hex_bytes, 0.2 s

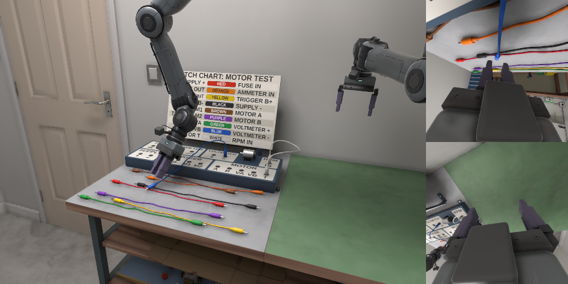R 510 232 979, -2 100 2, 86 2 -51, 94. L -191 436 871, -45 81 -38, 65 0 -76, 22. Base. Camera 1353, 0 34 94, 100 -1 0

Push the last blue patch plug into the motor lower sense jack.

8008008008008008000007DB7F28DB7E37FE7E0C2B800800800
